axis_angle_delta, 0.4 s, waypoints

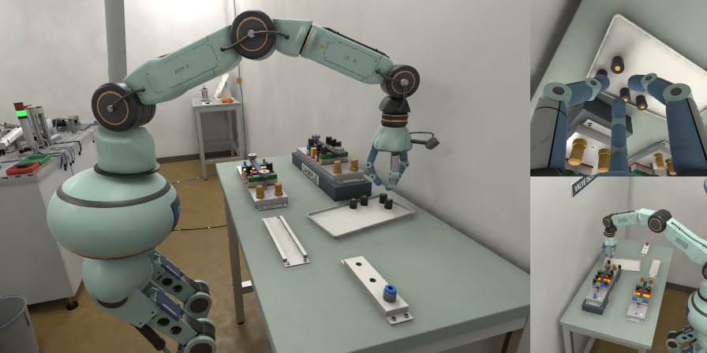R 605 -231 77, -1 1 -100, -99 -16 1, 25, tips 0 -20 147, 18 11 147, -18 10 146. Base. Camera 125 -886 390, 22 91 -35, 97 -25 -4

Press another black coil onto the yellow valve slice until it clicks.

position: 0.7 -0.5 -2.4; rotation: 0.09 -0.59 -0.80 0.9; gripper: 2.5; thumb: 0.0 0.0 0.0; index: 0.0 0.0 0.0; middle: 0.0 0.0 0.0
base: 0.0 0.0 0.0
